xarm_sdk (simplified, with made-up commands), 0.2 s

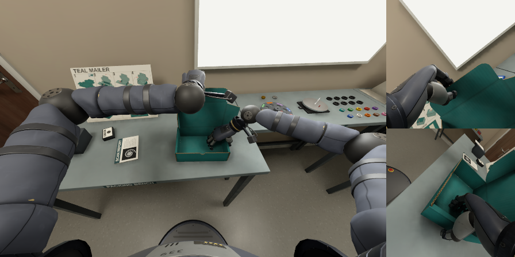R 490 -133 870, 2 -6 -100, -3 100 -6, 63, tips 15 8 124, 22 86 125, 4 87 125, -12 86 121, -27 88 109. L 581 -23 1130, 58 -5 -81, -81 6 -58, 4, tips 16 -34 124, 21 -54 125, 4 -53 125, -13 -51 123, -28 -57 110. Base. Head 0 48. Camera 125 1 1407, 67 0 -74, 0 -100 0
right.set_servo_cartesian([490.3, -132.9, 869.7, -176.4, 0.8, -178.5])
right.set_gripper_position(558)
right.move_thumb(15.1, 8.4, 123.9)
right.move_index(21.9, 86.3, 125.2)
right.move_middle(3.9, 86.6, 125.3)
right.move_ring(-12.4, 85.8, 121.4)
right.move_little(-27.4, 88.3, 109.0)
left.set_servo_cartesian([580.8, -22.7, 1130.4, -144.4, 0.0, -94.6])
left.set_gripper_position(35)
left.move_thumb(15.6, -34.4, 124.3)
left.move_index(20.9, -54.0, 124.8)
left.move_middle(4.2, -52.5, 124.7)
left.move_ring(-12.8, -51.0, 122.6)
left.move_little(-27.8, -56.9, 109.6)
base.move(0.0, 0.0, 0.0)
head.move(-0.1, 47.9)

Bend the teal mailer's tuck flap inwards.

right.set_servo_cartesian([490.6, -138.5, 855.6, -174.1, 0.1, -178.7])
right.move_index(22.6, 88.8, 125.5)
right.move_middle(2.7, 83.0, 126.6)
right.move_ring(-12.4, 86.4, 121.4)
right.move_little(-27.1, 88.1, 109.0)
left.set_servo_cartesian([583.9, -23.3, 1128.6, -144.5, -0.1, -94.5])
left.set_gripper_position(0)
left.move_thumb(18.5, -62.8, 112.4)
left.move_index(20.0, -39.3, 118.9)
left.move_middle(4.2, -48.0, 121.1)
left.move_ring(-11.7, -46.3, 120.3)
left.move_little(-27.8, -54.7, 109.1)
